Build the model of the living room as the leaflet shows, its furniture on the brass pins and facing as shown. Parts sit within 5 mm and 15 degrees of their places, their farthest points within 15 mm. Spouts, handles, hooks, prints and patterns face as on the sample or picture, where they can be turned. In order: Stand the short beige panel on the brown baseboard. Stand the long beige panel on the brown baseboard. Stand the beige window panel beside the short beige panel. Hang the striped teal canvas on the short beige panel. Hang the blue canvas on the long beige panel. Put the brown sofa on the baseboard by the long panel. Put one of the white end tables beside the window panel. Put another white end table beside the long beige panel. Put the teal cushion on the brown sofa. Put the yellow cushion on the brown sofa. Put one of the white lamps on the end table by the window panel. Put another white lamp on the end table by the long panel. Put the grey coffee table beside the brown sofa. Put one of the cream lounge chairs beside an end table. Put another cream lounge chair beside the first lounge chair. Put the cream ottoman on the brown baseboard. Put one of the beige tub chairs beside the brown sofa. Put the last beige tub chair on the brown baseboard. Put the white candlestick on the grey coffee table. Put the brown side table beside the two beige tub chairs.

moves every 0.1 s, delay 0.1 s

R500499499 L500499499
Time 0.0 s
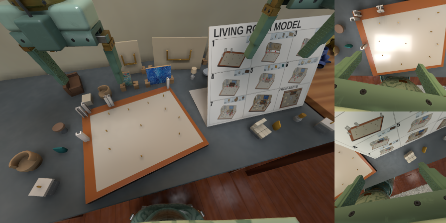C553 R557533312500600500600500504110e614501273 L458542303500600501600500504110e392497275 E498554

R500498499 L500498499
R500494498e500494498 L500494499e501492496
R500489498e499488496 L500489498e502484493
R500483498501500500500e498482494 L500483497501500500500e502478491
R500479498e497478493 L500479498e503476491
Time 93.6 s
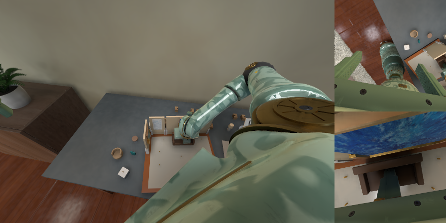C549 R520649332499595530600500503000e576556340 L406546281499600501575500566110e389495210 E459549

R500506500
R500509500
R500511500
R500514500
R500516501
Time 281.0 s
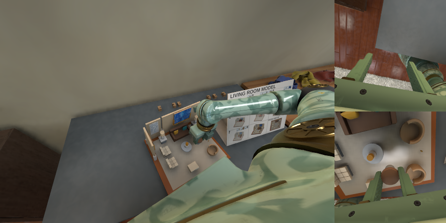C549 R539634322500600500588500547031e607557312 L390585254500600500595500532070e371555188 E470549

R539521522
R530525517
R519524511
R509518505
R502510501
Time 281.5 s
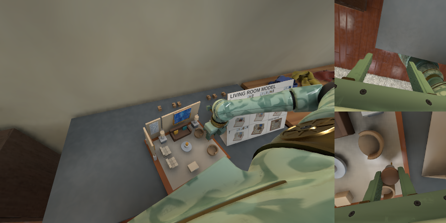C549 R557645332500600500588500547031e613551308 L390585254500600500595500532070e371555188 E470549

hold
R500500499
hold
hold
R500502499
R500504499
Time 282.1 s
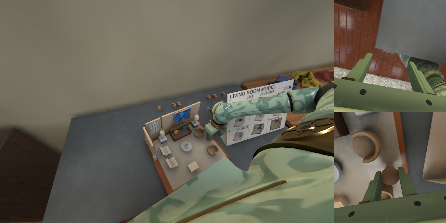C549 R557648333500600500588500547031e612552308 L390585254500600500595500532070e371555188 E470549

R500506499
R500506499
R500505499
R500505500
R500506500
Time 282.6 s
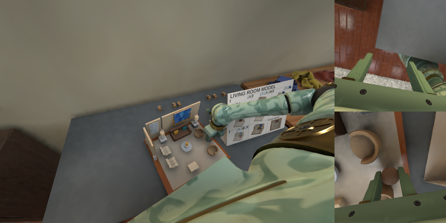C549 R557650332500600500588500547031e612554308 L390585254500600500595500532070e371555188 E470549

R500508499
R500509499
R500510499
R501511499
R501512499
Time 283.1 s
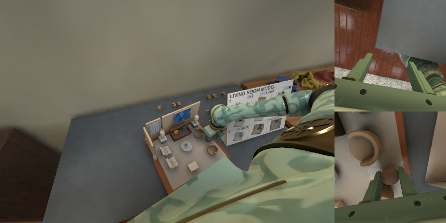C548 R557652333500600501588500547031e611555309 L390585254500600500595500532070e371555189 E470549

R501512499
R500500501500500500500
R500500500
hold
R500500500500500500500
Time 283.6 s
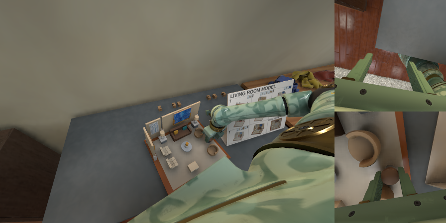C549 R557652332500600500588500547031e611555308 L390585254500600500595500532070e371555188 E470549

hold
hold
R500500500500500500513
R500500499
hold
